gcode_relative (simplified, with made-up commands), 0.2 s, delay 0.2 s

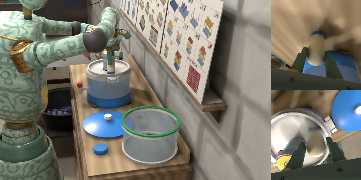R 470 -94 248, 0 0 -100, -34 -94 0, 49. L 503 159 83, -22 -27 -94, 76 -65 1, 39. Base. Camera 222 -1633 848, 21 87 -44, 97 -23 2

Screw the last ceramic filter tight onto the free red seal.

T1 G91 G1 X0.1 Y-0.4 Z20.9
T2 G91 G1 X-1.0 Y1.1 Z28.0 A0.0 B0.0 C2.8 S28.9
